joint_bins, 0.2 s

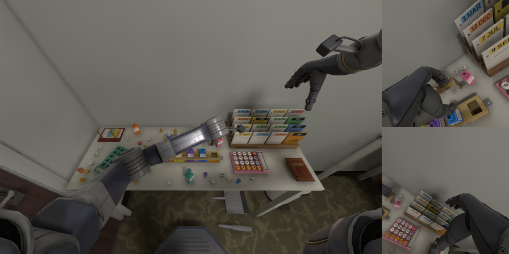R joints 68 92 -50 96 79 -96 24, 484 -343 434, 0 0 -100, 100 0 0, 96, tips 15 -12 123, 21 106 124, 4 106 125, -13 107 122, -28 104 102. L joints -9 56 -63 71 14 -85 66, 538 -102 136, 0 -1 -100, -100 -1 0, 49, tips 16 -15 125, 24 -79 125, 6 -78 125, -10 -41 64, -22 -40 57. Torso joints 636. Base. Head 0 48. Camera 113 -2 695, 67 0 -74, 0 -100 0

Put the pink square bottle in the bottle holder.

128 128 128 128 128 128 128 255 128 128 128 128 128 128 128 128 128 128 128 128 128 128 128 93 146 140 72 126 135 150 128 128 128 128 128 128 128 128 128 128 128 128 128 128 128 128 128 128 128 128 128 128
